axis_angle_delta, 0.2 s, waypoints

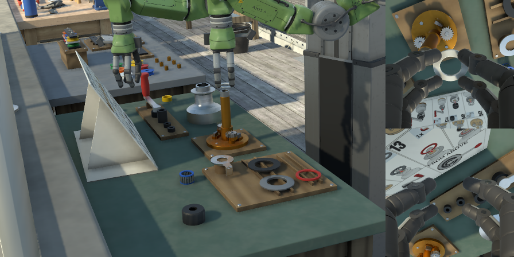R 490 -344 172, 0 0 -100, -79 -62 0, 30, tips 18 -23 147, 18 23 147, -18 23 147, -18 -23 147. L 385 -7 208, 1 1 -100, 63 77 1, 18, tips 19 16 146, 18 -18 146, -18 -17 146, -18 19 146. Base. Camera 1449 1293 686, -55 -76 -34, -79 61 -7

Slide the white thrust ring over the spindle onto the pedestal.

right position: 0.0 0.0 0.0; gripper: 3.0; thumb: 0.0 0.0 0.0; index: 0.0 0.0 0.0; middle: 0.0 0.0 0.0; ring: 0.0 0.0 0.0
left position: -1.7 -2.6 -0.8; rotation: -0.53 0.15 0.83 1.2; gripper: 0.3; thumb: -0.1 -0.7 -0.3; index: 0.0 1.2 -0.4; middle: 0.0 1.2 -0.4; ring: 0.0 -1.3 -0.5
base: 0.0 0.0 0.0
